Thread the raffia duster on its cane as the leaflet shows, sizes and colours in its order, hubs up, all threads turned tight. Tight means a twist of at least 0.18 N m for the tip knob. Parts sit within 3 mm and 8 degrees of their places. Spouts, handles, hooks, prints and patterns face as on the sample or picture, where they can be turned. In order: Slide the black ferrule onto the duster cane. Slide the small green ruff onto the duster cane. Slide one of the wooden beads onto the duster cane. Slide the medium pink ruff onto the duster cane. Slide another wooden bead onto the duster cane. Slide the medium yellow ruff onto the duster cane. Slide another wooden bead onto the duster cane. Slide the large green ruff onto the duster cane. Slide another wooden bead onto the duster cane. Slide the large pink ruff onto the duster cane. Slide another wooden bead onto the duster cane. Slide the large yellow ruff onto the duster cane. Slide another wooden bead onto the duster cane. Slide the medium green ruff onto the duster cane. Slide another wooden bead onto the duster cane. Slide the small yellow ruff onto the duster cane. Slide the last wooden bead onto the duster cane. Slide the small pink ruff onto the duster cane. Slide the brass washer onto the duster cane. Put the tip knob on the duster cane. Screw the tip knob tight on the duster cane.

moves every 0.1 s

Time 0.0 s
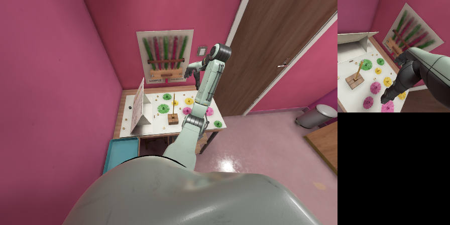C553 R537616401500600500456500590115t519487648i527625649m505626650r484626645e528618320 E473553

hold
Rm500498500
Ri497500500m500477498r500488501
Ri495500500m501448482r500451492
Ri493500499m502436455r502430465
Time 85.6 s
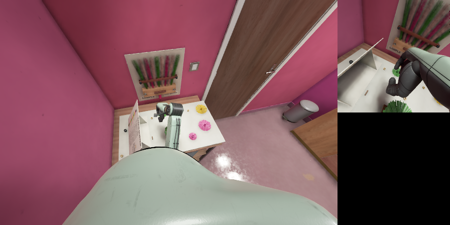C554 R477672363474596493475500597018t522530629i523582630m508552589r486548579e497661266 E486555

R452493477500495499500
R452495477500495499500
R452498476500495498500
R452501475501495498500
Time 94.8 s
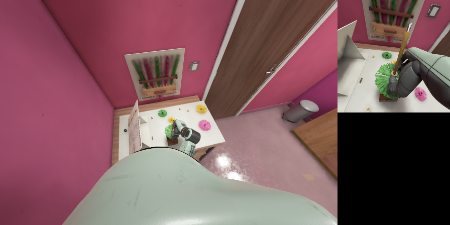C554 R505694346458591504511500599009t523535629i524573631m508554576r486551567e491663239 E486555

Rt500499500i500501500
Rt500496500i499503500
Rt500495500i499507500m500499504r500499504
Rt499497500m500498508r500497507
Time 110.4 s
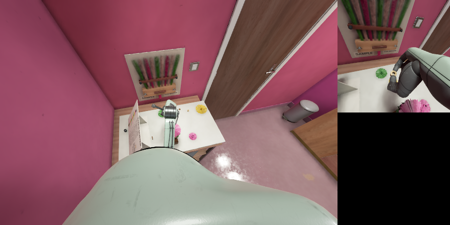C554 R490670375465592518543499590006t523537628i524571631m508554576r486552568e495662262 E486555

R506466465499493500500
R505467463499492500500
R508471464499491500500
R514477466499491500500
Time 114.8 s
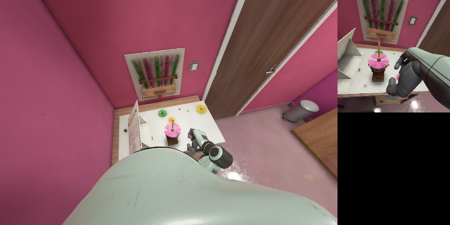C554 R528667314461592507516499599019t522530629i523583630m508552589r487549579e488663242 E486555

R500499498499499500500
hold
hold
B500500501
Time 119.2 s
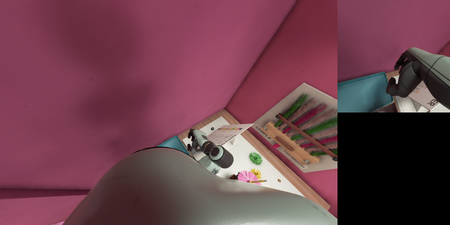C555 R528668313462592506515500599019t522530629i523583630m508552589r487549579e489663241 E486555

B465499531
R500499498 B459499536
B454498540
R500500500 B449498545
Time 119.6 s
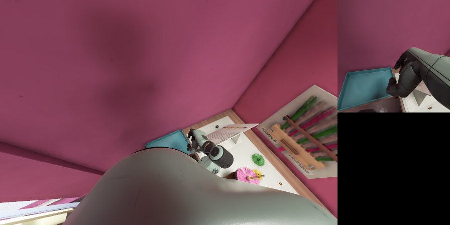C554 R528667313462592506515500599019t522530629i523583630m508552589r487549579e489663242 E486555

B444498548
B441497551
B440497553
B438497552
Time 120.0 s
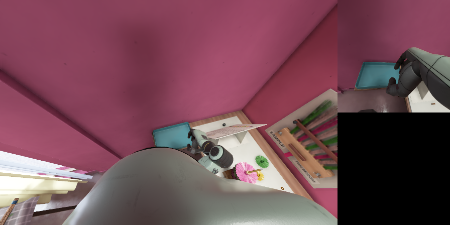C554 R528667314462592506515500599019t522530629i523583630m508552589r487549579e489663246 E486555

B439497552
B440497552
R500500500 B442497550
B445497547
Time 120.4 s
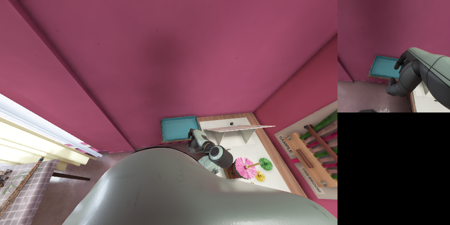C554 R528667314462592506515500599019t522530629i523583630m508552589r487549579e489663242 E486555

B450498543
B455498539
B460498535
B466498529
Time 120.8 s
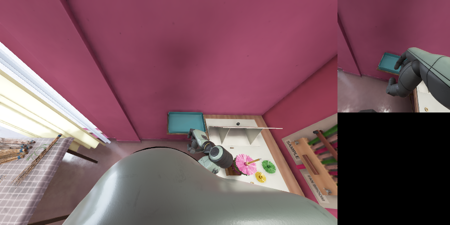C554 R528667314462592506515500599019t522530629i523583630m508552589r487549579e488663244 E486555

B474499521
R501500501 B482499514
B489499509
B496499503
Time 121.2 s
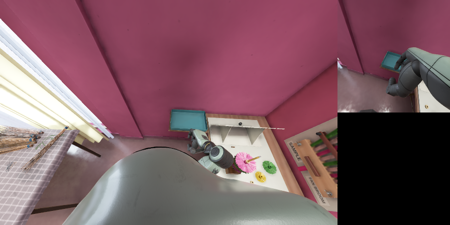C554 R528667314462592506516500599019t522530629i523583630m508552589r487549579e489663243 E486555

B500499497
B501499492
B500499487
B500499480
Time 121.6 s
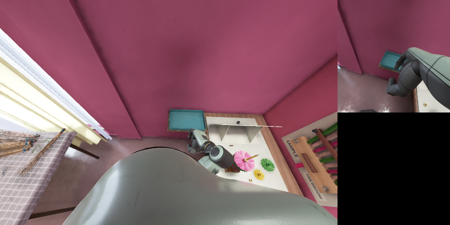C554 R528667313462592506515500599019t522530629i523583630m508552589r487549579e489663242 E486555

B500499474
B500499469
B500499464
B500499458
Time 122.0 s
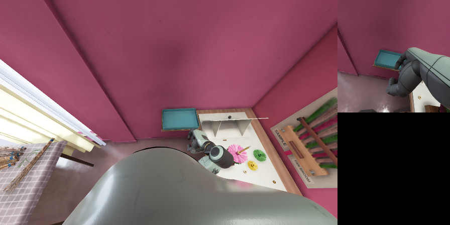C554 R528667314462592506515500599019t522530629i523583630m508552589r487549579e489663242 E486555

R501500500 B500499454
B500499450
B499499446
B499499443
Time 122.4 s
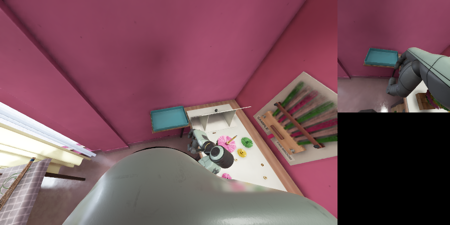C554 R529667314461592506515500599019t522530629i523583630m508552589r487549579e489663242 E486555

B500499440
B500499437
R500500500 B499499436
B499499434
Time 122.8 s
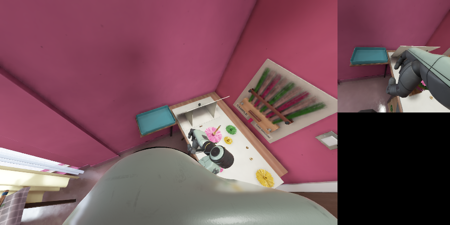C554 R529667313461592506515500599019t522530629i523583630m508552589r487549579e489663242 E486555

B499499432
B499499431
B499499431
B500499432
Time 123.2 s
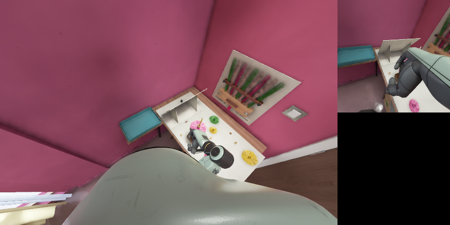C554 R529667314461592506515500599019t522530629i523583630m508552589r487549579e489663242 E486555

B500499433
B499499435
B499499437
B499499438
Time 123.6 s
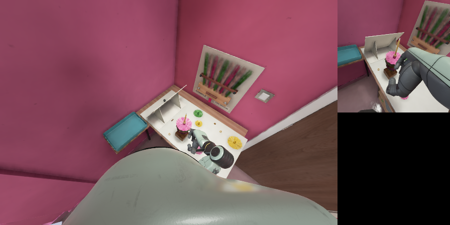C554 R529667313461592506515500599019t522530629i523583630m508552589r487549579e489663242 E486555

B499499441
B499499444
B499499448
B499499452
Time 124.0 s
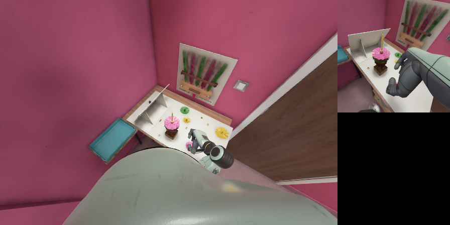C554 R529667313461592506515500599019t522530629i523583630m508552589r487549579e489663242 E486555

B499499456
B499499461
B499499466
R499500500 B499498471
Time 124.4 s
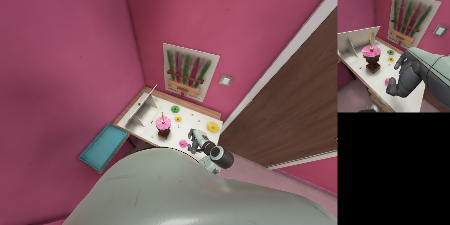C554 R529667314461592506515500599019t522530629i523583630m508552589r487549579e489663242 E486555

B499498476
B499498482
B499498487
B500498493
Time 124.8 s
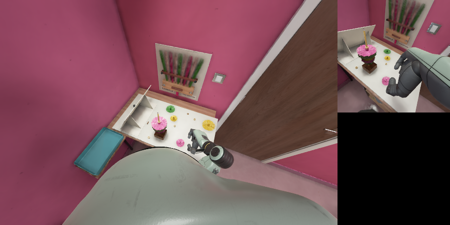C554 R529667314461592506515500599019t522530629i523583630m508552589r487549579e489663242 E486555

hold
R499500501
hold
hold
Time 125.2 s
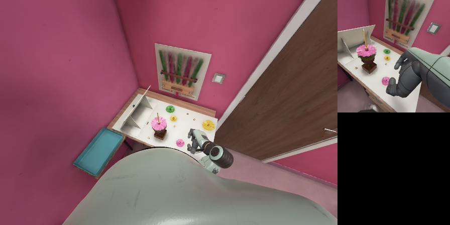C554 R528667314461592506515500599019t522530629i523583630m508552589r487549579e489663242 E486555

hold
hold
hold
R507507508500503500500 B500500500
R516516517500507500500
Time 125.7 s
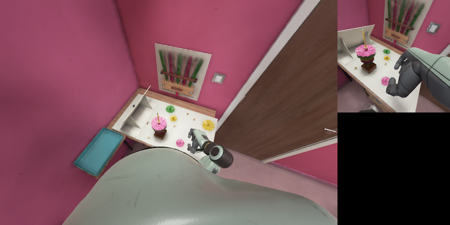C554 R530668315462592507517500598019t522530629i523583630m508552589r487549579e489663243 E486555

R523523525500511500500
R528527530500513500500
R531529532500514499500
R531530532501515499500
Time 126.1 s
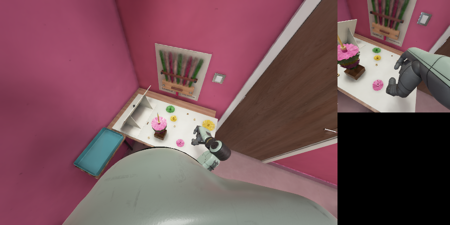C554 R539678326462592512532501595019t522530629i523583630m508553589r487549579e493663244 E486555

R531530533501515499500
R531530533501515499500
R531530533501515498500
R531530532500515498500
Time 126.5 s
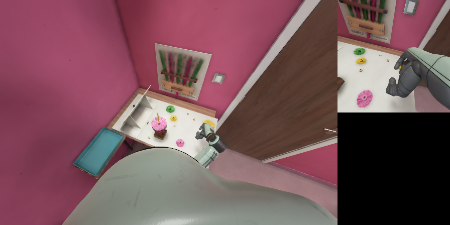C554 R555693342466592521554501584019t522530629i523583630m508553589r487549580e498663249 E486555

R531530532500515499500
R531530533501515499500
R530530533501515498500
R530530533500515498500
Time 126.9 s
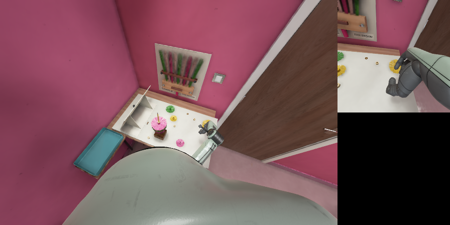C554 R569707357471592527571501571019t522530629i523583630m508553589r487549580e506662257 E486555

R531530533501515499500
R531529533501515499500
R529528531500515498500
R527526529500514498500
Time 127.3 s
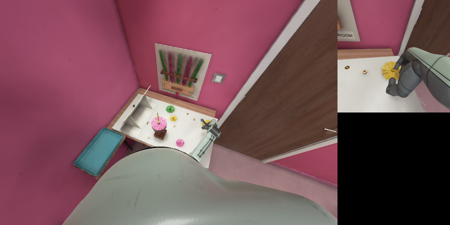C554 R582720371478592532584501554019t522530629i523583630m508553589r487549580e515658269 E486555

R523525525500511499500
R519524519501508499500
R516525515501507499500
R512525510500505499500
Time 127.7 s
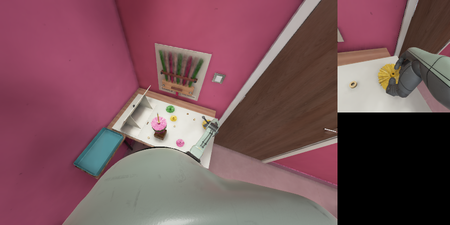C554 R591732380482592536591501542019t522530629i523583630m508553589r487549580e524652281 E486555

R508522506
R504513502
hold
hold
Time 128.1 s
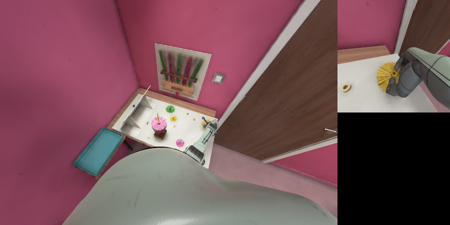C554 R594738382483592536591501541019t522530629i523583630m508553589r487549580e528649286 E486555

hold
R504505501
R508510503t500502500i500498500
R507511503t500505500i500495500
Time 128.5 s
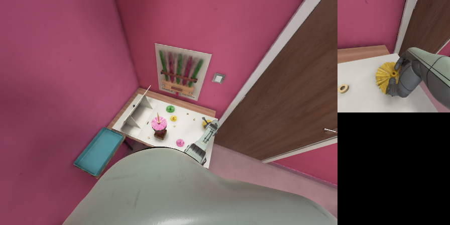C554 R596740382484592536591500541018t522530629i523583630m508553589r487549580e531646289 E486555

R503510501t500508500i501492500
R500506499t500509500i501495500
Rt500503500i501495500
Rt500494500i500499500
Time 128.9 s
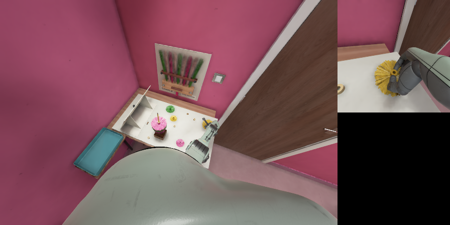C554 R596743382484592536591500541007t523538629i524576631m508553589r487549580e533643292 E486555

Rt500495499i500497499m500500499r500500499
Rt500499498i500497498m500500496r500500496
Rt500502499i500497499
Rm500500496r500500496
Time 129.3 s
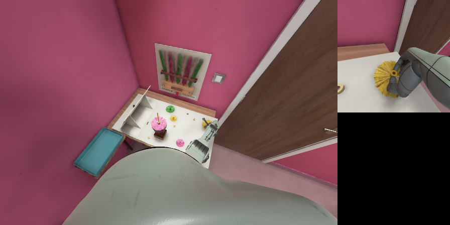C554 R596743382484592536591500541009t522535627i524573629m508553586r487549576e533643291 E486555

R500498500m500500496r500500497
R499490500t500501500i500498500m500500496r500501497
R498482500
R495478499t500502500i500497499
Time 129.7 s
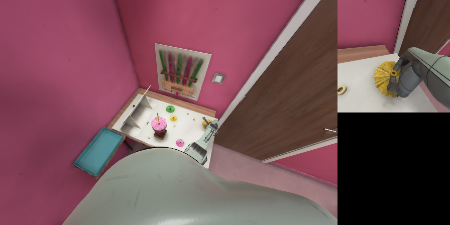C554 R596739382484592536591500541008t522535628i524573630m508553582r487550573e530647288 E486555

R488475498500498500500m500500499r500500499
R482474498500497500500
R478474497500496500500t500502499i501496499m500501498r500501498
R472474497500495500500t500503498i501496498m500501497r500501497
